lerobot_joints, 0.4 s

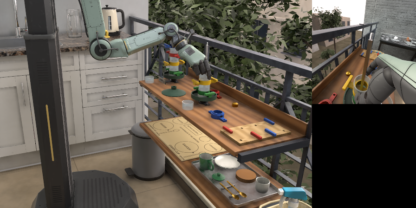R joints -1 1 107 -31 -75 84, 611 -79 145, 44 12 -89, 26 -96 0, 33, tips 19 20 149, 20 91 150, 8 54 75, -13 52 67. Torso joints 742. Base. Camera 78 -1511 570, 19 91 -36, 98 -20 1
{"j1.pos": -1.2, "j2.pos": 1.0, "j3.pos": 107.0, "j4.pos": -31.1, "j5.pos": -75.2, "j6.pos": 84.3, "grip.pos": 29, "thumb_x.pos": 19.4, "thumb_y.pos": 20.1, "thumb_z.pos": 148.6, "index_x.pos": 19.8, "index_y.pos": 90.8, "index_z.pos": 150.0, "middle_x.pos": 8.3, "middle_y.pos": 54.0, "middle_z.pos": 75.5, "ring_x.pos": -13.4, "ring_y.pos": 51.5, "ring_z.pos": 67.3, "t1.pos": 742.3, "forward.pos": 0.0, "left.pos": 0.0, "turn_left.pos": 0.0}

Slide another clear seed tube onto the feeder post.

{"j1.pos": -1.2, "j2.pos": 1.0, "j3.pos": 107.0, "j4.pos": -31.1, "j5.pos": -75.2, "j6.pos": 84.3, "grip.pos": 37, "thumb_x.pos": 19.4, "thumb_y.pos": 13.3, "thumb_z.pos": 148.6, "index_x.pos": 19.7, "index_y.pos": 98.3, "index_z.pos": 150.1, "middle_x.pos": 8.3, "middle_y.pos": 53.0, "middle_z.pos": 81.0, "ring_x.pos": -13.4, "ring_y.pos": 50.5, "ring_z.pos": 71.9, "t1.pos": 742.3, "forward.pos": 0.0, "left.pos": 0.0, "turn_left.pos": 0.0}
